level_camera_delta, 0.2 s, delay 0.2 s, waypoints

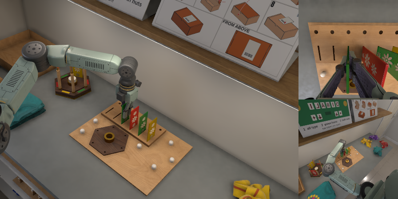R -18 949 989, 0 100 0, 78 0 -63, 3. Base. Camera 1025, 6 66 75, 100 -9 0

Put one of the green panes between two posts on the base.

R500456500500499500497 B499500500
